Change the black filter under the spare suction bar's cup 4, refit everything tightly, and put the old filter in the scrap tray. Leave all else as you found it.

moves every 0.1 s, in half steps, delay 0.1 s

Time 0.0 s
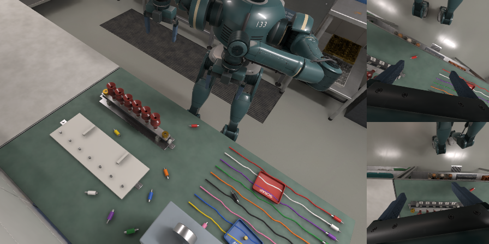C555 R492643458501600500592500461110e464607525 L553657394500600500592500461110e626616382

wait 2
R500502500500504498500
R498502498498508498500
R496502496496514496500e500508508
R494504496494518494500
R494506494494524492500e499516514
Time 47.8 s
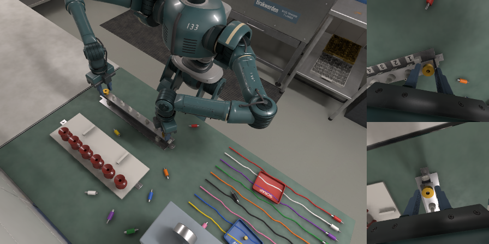C555 R433694419500600500561500579036e403614484 L501695367500600501538500408036e575634354

hold
hold
hold
R500500500500494500500 L500500500500494500500
R500500500500462500500 L500500500500464500500
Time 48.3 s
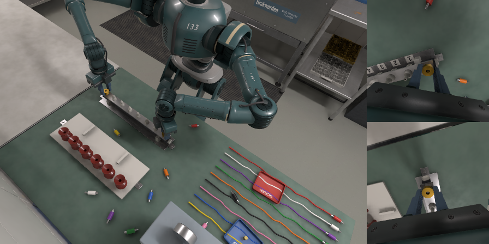C555 R433693419500600500560500580027e403614484 L501695367500600500540500408027e575634354

R500500500500428500500 L500500500500428500500
R500500500500406502500 L500500500500404500500e498498500
R500500500500394502500 L500500500500394500500
R500500500500390500500 L500500500500390500500
R500500500500390500500 L500500500500390500500
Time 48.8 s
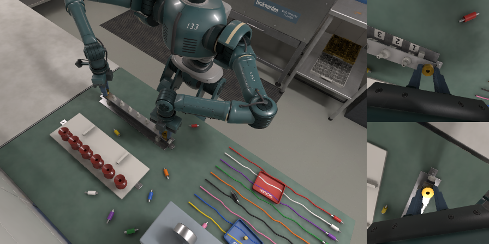C555 R433693419500600501478499598027e403616484 L501695367500600500595500470027e575634354

R500500500500390500500e500502502 L500500500500390500500e500498500
R500500500500388500500 L500500500500388500500
R500500500500388500500 L500500500500388500500
R500500500500390500500 L500500500500390500500
R500500500500390500500e498502502 L500500500500390500500
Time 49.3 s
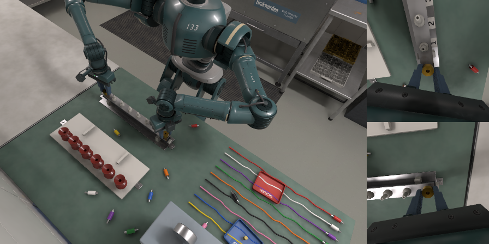C555 R433693419500600501405500531027e402618485 L501695367500600500575500567027e575635354

R500500500500388500500 L500500500500388500500
R500500500500388500500 L500498500500388500500e498498500
R500500500500388500500 L500498500500388500500
R500500500500390500500 L500500500500390500500
R500500500500390500500 L500500500500390500500e498500500
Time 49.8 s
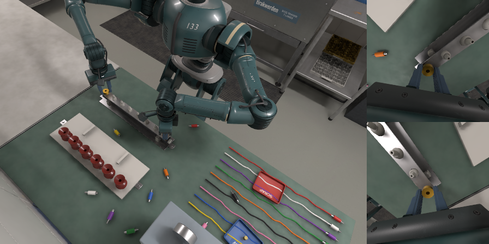C555 R433693419500600501425501434027e402620485 L501695367500600500480500598027e575635354

R500500500500388500500 L500500500500388500500
R500500500500388500500 L500500500500388500500
R500500500500390500500e500500502 L500500500500390500500
R500500500500390500500 L500500500500390500500e498500500
R500500500500388500500 L500500500500388500500
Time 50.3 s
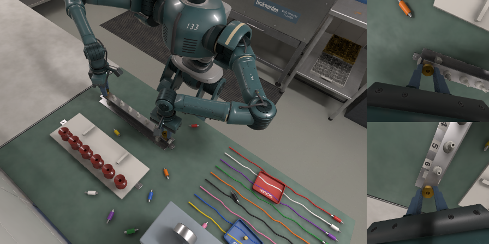C555 R433693419500600501519501402027e402620485 L501695367500600500406500533027e575636354

R500500500500388500500 L500500500500388500500
R500500500500390500500 L500500500500388500500e498500500
R500500500500390500500 L500500500500390500500
R500500500500398500500 L500500500500398500500
R500500500500412500500 L500500500500414500500
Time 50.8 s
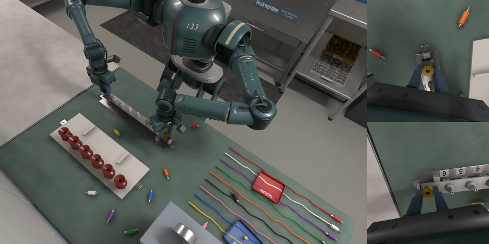C555 R433693419500600501593500464027e401622486 L501695367500600500422501437027e575636354

R500500500500448500500 L500500500500448500500
R500500500500482500500
hold
L500500500500500500500
R500500500500500500510 L500500500500500500510
R500500500500500500509 L500500500500500500509
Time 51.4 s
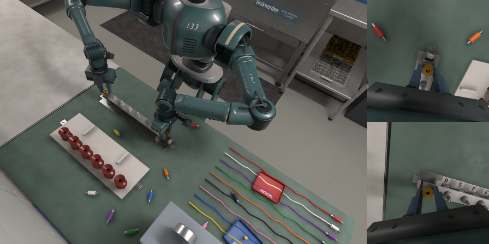C555 R433693419500600501599500487027e401623486 L501695367500600500439501421027e575636354

hold
hold
R500500500500506500500 L500500500500506500500
R500500500500536500500e502494500 L500500500500536500500e500492502
R500500500500572500500 L500500500500572500500
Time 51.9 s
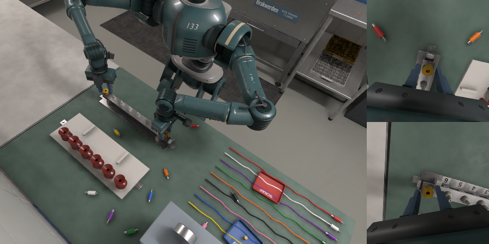C555 R433693419500600501598500482036e401622486 L501695367500600500435501424036e575636354

R502500500500596500500 L500498500500594500500
R500500500500606500500e500496500 L500498502500606500500
R500500500500610500500 L500500502500610500500
R500500500500610500500e502492498 L500500500500612500500
R500500500500610500500 L500502500500612500500
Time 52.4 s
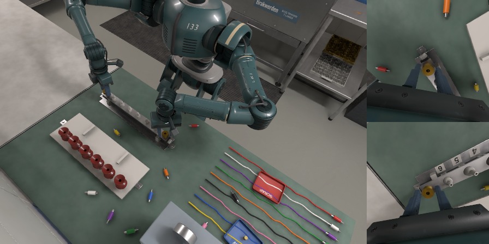C555 R433693419500600501544501410036e402621485 L501695367501600500400501506036e575635354

R500500500500612500500 L500500500500610500500
R500500500500612500500e500492502 L500500500500610500500e500492500
R500500500500610500500 L500500500502610500500
R500500500500610500500 L498500500502612500500
R500500500500610500500e500494502 L500500500500612502500
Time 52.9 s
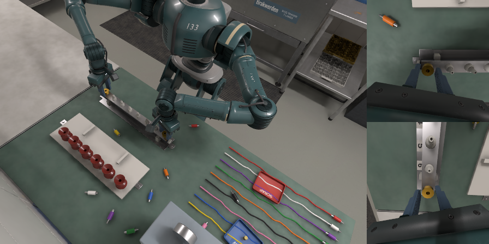C555 R433693419500600501445501416036e402620485 L501695367501600501455500589036e575635354

R500500500500612500500 L500500498500610502500
R500500500500612500500 L500500498500610500500
R500500500500610500500e502490500 L500500500500610500500e498494502
R500500500500610500500 L500500500500612500500
R500500500500610502500 L500500500500612500500
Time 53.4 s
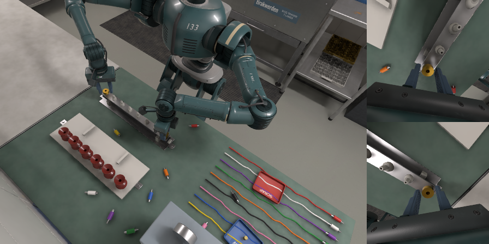C555 R433693419500600501400500505036e402618485 L501695367500600501554499584036e575634354

R500500500500610500500 L500500500500610500500
R500500500500612500500e502492498 L500500500500610500500
R500500500500612500500 L500500500500612500500
R500500500500610500500 L500500500500612502500
R500500500500610500500e504486498 L500500500500610500500e502494500
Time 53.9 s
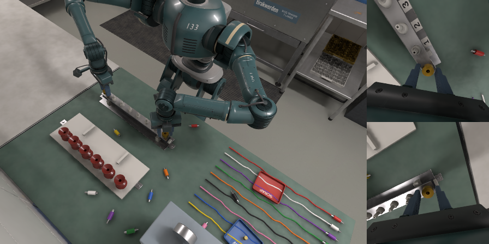C555 R433693419500600501453500588036e402617485 L501695367500600500600500496036e575634354

R500500500500612500500 L500500500500610500500
R500498500500610500500 L500500500500610500500
R500500500500602500500 L500500500500602500500
R500500500500586500500 L500500500500588500500
R500500500500552500500 L500500500500552500500
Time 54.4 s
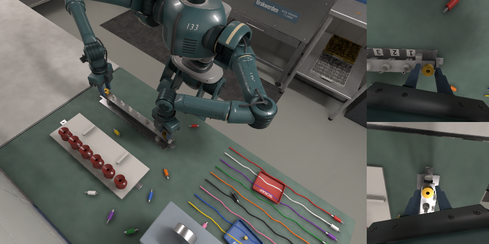C555 R433693419500600500548500588036e403615484 L501695367500600500552500414036e575634354

L500500500500518500500
hold
R500500500500500500464 L500500500500500500464
hold
hold
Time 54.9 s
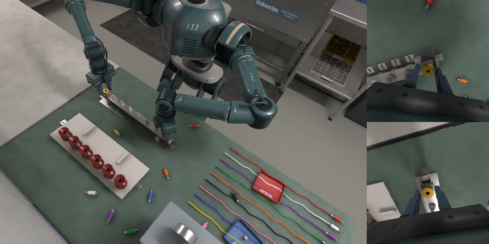C555 R433693419500600500561500579028e403615484 L501695367500600501538500407029e575634354

hold
R500500500500494500500 L500500502500492500500
R500500500500464500500e502496498 L500500502500462500500e500494500
R500500500500428500500 L500500502500428500500
R500500500500404500500 L500500502500406500500
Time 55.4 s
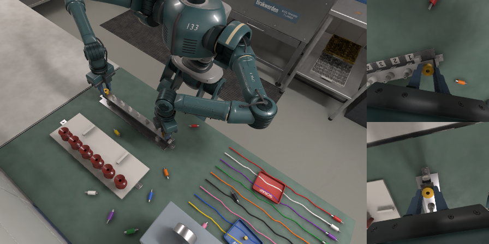C555 R433693419500600500545500589027e403614484 L501695367500600500555500416027e575633354

R500500500500394500500 L500500502500394500500
R500500500500390500500 L500500502500390500500
R500500500500390500500e498502502 L500500502500388500500e500498498
R500500500500390500500 L500500502500388500500
R500500500500388500500 L500500502502390500500
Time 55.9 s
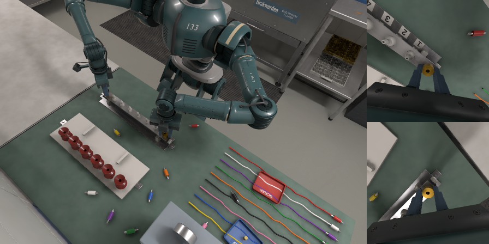C555 R433693419500600501450500586027e403617485 L501695367500600500600500501027e575634354

R500500500500388500500 L500500502502390500500
R500500500500390500500 L500500502500388500500e498498500
R500500500500390500500 L500500502500388500500
R500500500500388500500 L500500502500390500500
R500500500500388500500 L498500502502390500500
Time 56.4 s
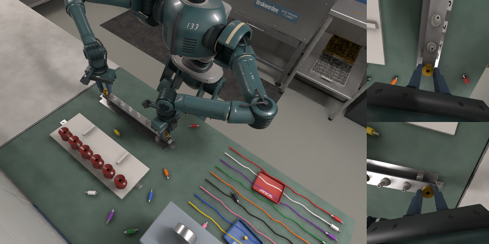C555 R433693419500600501400500501027e402619485 L501695367500600500550500586027e575634354

R500500500498390500500e500498504 L498500502502388500500
R500500500498390500500e502492502 L498500500500388500500e498496500
R500500500500388500500 L500500500500388500500
R500500500500388500500 L500500500500390500500
R500500500500388500500 L500500500500390500500
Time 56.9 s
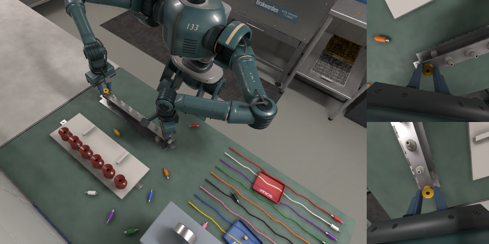C555 R433693419500600501449501414027e402620485 L501695367500600500451500587027e575635354

R500500500500390500500 L498500500500388500500
R500500500500390500500 L500500500500388500500e498500500
R500500500500388500500 L500500500500388500500
R500500500498388500500 L500500500500388500500
R500500500498390500500e500502502 L500500500500390500500e500498502
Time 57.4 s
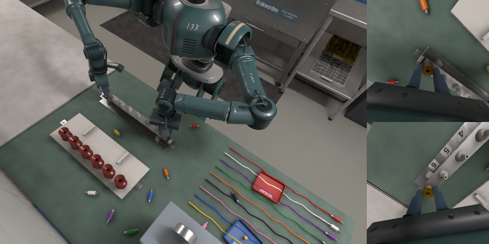C555 R433693419500600501548501413027e401622486 L501695367500600500400500502027e575636354

R500500500500390500500 L500500500500392500500
R500500500500398500500 L500500500500398500500
R500500500500412500500 L500500500500412500500
R500500500500448500500 L500500500500446500500
R500500500500482500500
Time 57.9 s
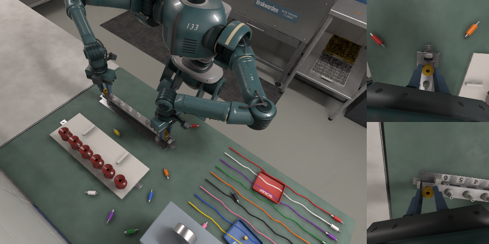C555 R433693419500600501599500484027e401623486 L501695367500600500436501423027e575636354

hold
hold
R500500500500500500510 L500500500500500500510
R500500500500500500509 L500500500500500500509
hold
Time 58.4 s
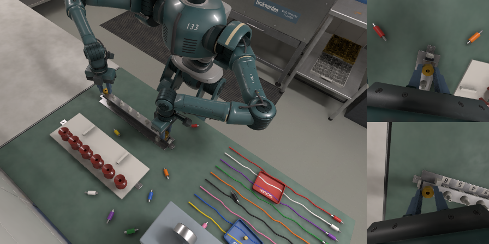C555 R433693419500600501599500487036e401623486 L501695367500600500439501421034e575636354

hold
R500500500500506500500 L500500500500506500500
R500500500500536500500 L500500500500538500500
R500500500500572500500e502492498 L500500500500572500500
R500500500500596500500 L500500500500594500500e500496500
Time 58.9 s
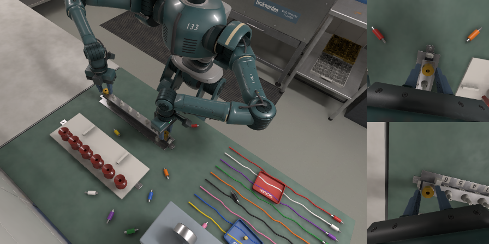C555 R433693419500600501595500469036e401622486 L501695367500600500425501434036e575636354

R500500500500606500500 L500500500500606500500
R500500500500610500500 L500500500500610500500
R500500500500610500500 L500500500500610500500
R500500500498610500500e502490502 L500500500500610500500e500492502
R500500500498610500500 L500500500500610500500
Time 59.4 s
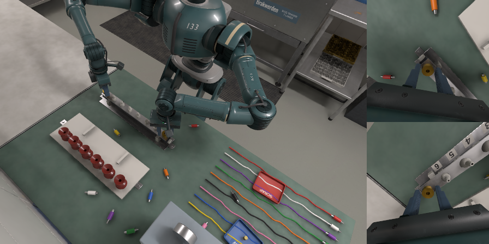C555 R433693419500600501525501403036e402621485 L501695367501600500404500527036e575635354

R500500500500612500500 L500500500500612500500
R500500500500612500500 L500500500500612500500
R500500500500610500500e502492498 L500500500502612500500
R500500500500610500500 L500500500502610500500
R500500500500612500500 L500500500500610502500e504492500
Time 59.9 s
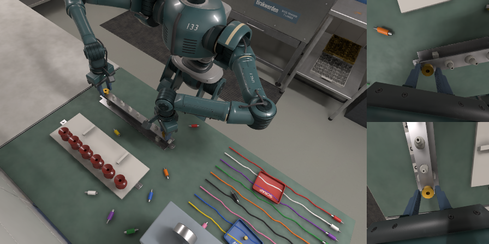C555 R433693419500600501429500429036e402619485 L501695367501600501474499597036e575635354

R500500500500612498500 L500500500500612502500
R500498500500610500500e502492498 L500498500500612500500
R500500500500610500500 L500500500500610500500
R500500500500610500500 L500500500500610500500
R500500500500610500500e502488500 L500500500500610500500
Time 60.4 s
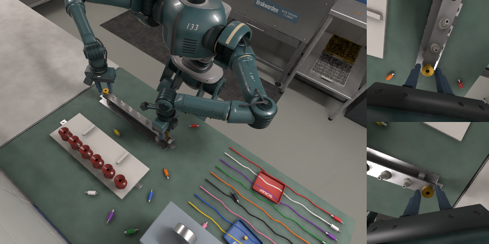C555 R433693419500600501403500525036e402618485 L501695367500600501570499571036e575634354

R500500500500612500500 L500500500500612500500
R502500500500612500500 L500500500500612500500
R500500500500610500500 L500500500500610500500e498496500
R500500500500610500500 L500500500500610500500
R500500500500612500500e504488496 L500500500500610500500
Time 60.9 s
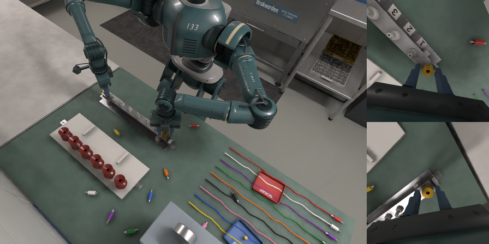C555 R433693419500600500472500596036e403616485 L501694367501600500597500476036e575634354

R500500500500610500500 L500502500500610500500
R500500500500602500500 L500500500500602500500
R500500500500586498500 L500500500500588500500
R500500500500552500500 L500500500500552500500
L500500500500518500500
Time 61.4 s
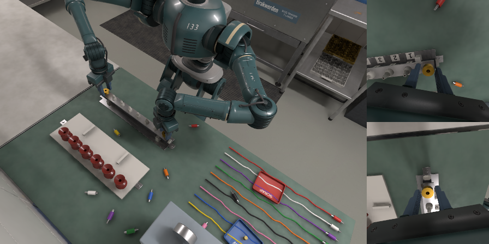C555 R433693419500600500560500580036e403615484 L501695367500600500539500408036e575634354

R500500500500502500500
R500500500500500500464 L500500500500500500464
hold
hold
hold
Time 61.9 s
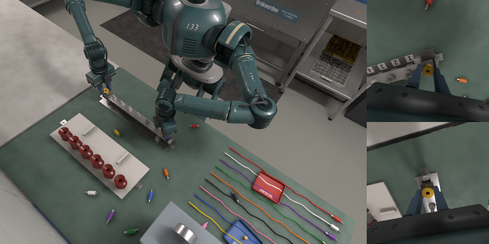C555 R433693419500600500561500579027e403614484 L501694367500600500538500407027e575634354

R500500500500494500500 L500500500500494500500
R500500500500462500500e502496498 L500500500500462500500e500494500
R500500500500428500500 L500500500500428500500
R500500500500406500500 L500500502500406500500
R500500500500394500500 L500500502500394500500
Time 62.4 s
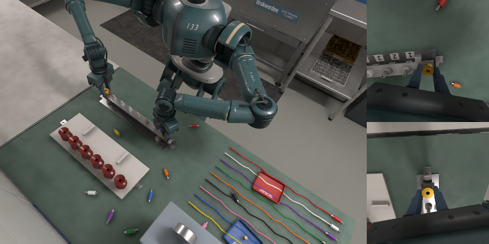C555 R433693419500600500529500596027e403615484 L501694367501600500568500427027e575634354

R500500500500390500500e498506502 L500500502500390500500e502498500
R500500500500390500500 L500500502500390500500
R500500500500390500500 L500500502500390500500
R500500500500388500500 L500500502500388500500
R500500500500388500500 L500500502500388500500
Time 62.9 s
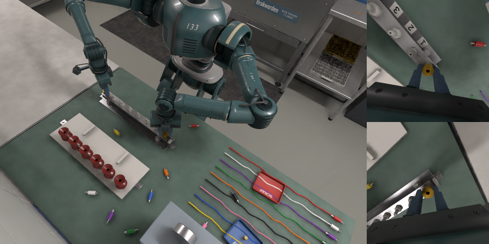C555 R433693419500600501433500574027e402618485 L501694367501600500598499521027e575634354

R500500500500390500500e500502500 L500500502500390500500e500498502
R500500500500390500500 L500500502500390500500
R500500500500388500500 L500500502500388500500
R500500500500388500500 L500500502500388500500
R500500500500388500500e500504498 L500500500500390500500e500498502
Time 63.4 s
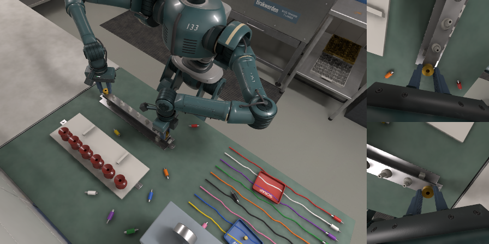C555 R433693419500600501402500480027e402619485 L501694367500600500531500595027e575635354

R500500500500390500500 L500500500500390500500
R500500500500390500500 L500500500500388500500
R500500500500388500500 L500500500500388500500
R500500500498388500500e500500502 L500500500500388500500
R500500500498390500500 L500500500500390500500e498498500
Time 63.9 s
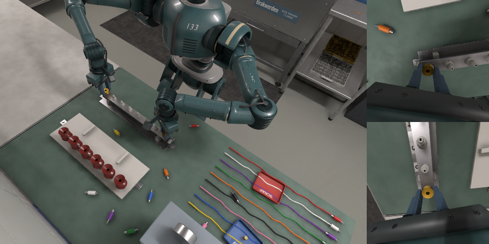C555 R433693419500600501468501405027e402620485 L501694367500600500434500575027e575635354

R500500500500390500500 L500500500500390500500
R500500500500388500500 L500500500500388500500
R500500500500388500500 L500500500500388500500
R500500500500388500500 L500500500500390500500e496500500
R500500500500390500500 L500500500500390500500
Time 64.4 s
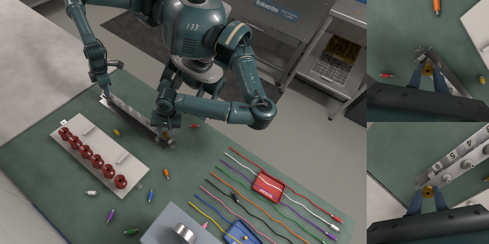C555 R433693419500600501565501424027e401622486 L501694367500600500402500481027e575635354

R500500500500398500500 L500500500502398500500
R500498500500414500500e500500500 L500500500502412500500
R500494500500448500500 L500496500500448500500
R500490500 L500490500500482500500
R500486500 L500484500
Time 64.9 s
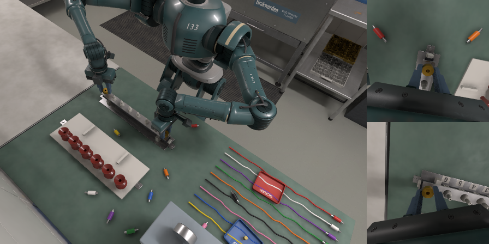C555 R433692419500600501599500487027e401622486 L501694367500600501439500421027e575636354

R500484500500500500500 L500484500
R500488500 L500488500
hold
hold
hold
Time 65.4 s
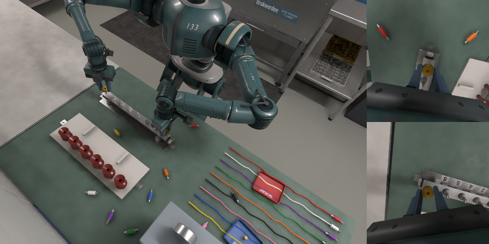C555 R433689419500600501599500487027e401621486 L501691367500600501439501421027e576635354

R493494488500512500500 L490494490500512500500
R485490475500526500500 L479490479500526500500
R472494455500538500500 L464494462500536500500e468488495
R459500438500546500500e512498457 L451500446498546500500
R452506424500552500500e516500449 L441506435498552500500
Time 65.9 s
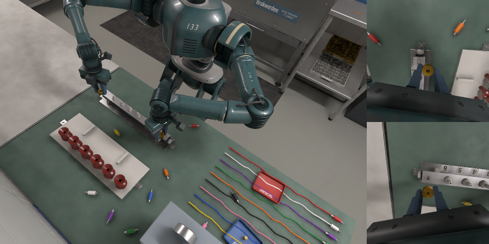C555 R427688410501600501592500461027e403621480 L493690359501600501421501439027e569633353

R448510418498556500500e519508441 L435512429500556500500
R448518418498558502500e523518437 L435520427500558502500
R448526420498560502500e529520431 L437526429500560502500
R455536430500560500500 L445536438498562502500
R463544444498558500500 L456546452498560502500
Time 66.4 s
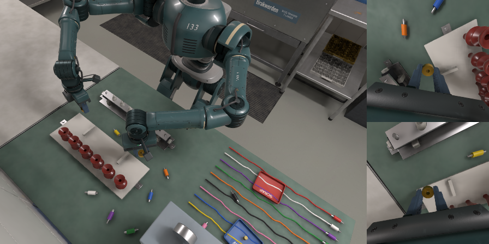C555 R414694389502600501558500419027e410625462 L476696341500600501401501490027e550636355

R478546467498544502500 L473546469498546500500
R489542484498530502500 L487542485498530500500
R496532496500516500500 L496532494498516500500
R500524500 L500524500
L500512500
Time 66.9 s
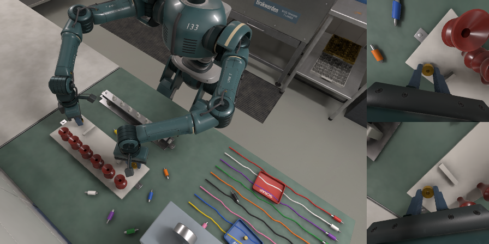C555 R411704384502600500536500407027e413632457 L472706337501600500401501515027e544641357

R500504500
R500500500
hold
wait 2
R500500500500500500510 L500502502502500500510
R500500500500500500509 L500502502502500500509
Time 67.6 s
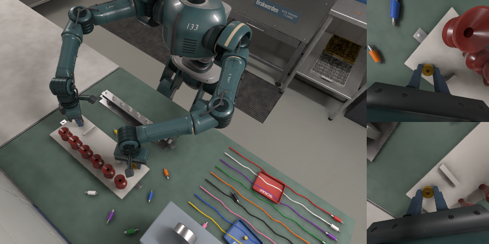C555 R411704384502600500536500407027e413632457 L473706337501600501401501515031e544641357

L500500500
hold
R500490500 L500490500
R500472500 L500474500
R506454502500510500510 L500462500
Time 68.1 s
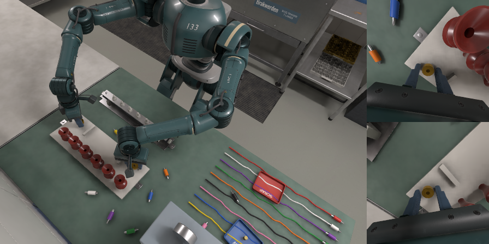C555 R411703384502600500536500407036e413631457 L473705337501600501401501515036e545640357

R518440503500524500500 L500460500
R540438504500538500500 L500472500
R566446509500546500500 L500486500
R585460512500548500500
R593474514500546500500e508464498
